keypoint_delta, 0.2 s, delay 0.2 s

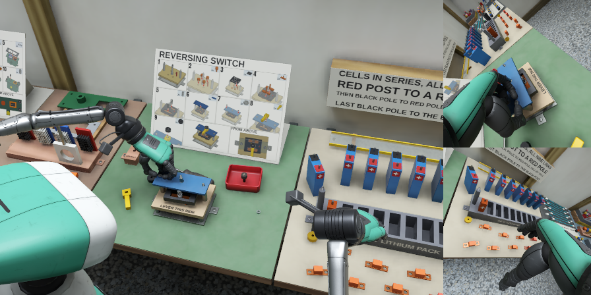R 217 857 585, 0 100 0, 68 0 73, 96, tips 15 -12 123, 21 106 124, 4 106 125, -13 107 122, -28 104 102. L -217 979 912, 0 100 -1, -95 0 30, 5, tips 18 -32 106, 18 -62 107, 7 -44 73, -10 -41 62, -22 -40 56. Base. Camera 1926, -4 69 72, 100 5 0

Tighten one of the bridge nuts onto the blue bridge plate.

R501500500 L499500501500500479505500519t500500500i500500500m500500501r500500503l501500503 B500500500
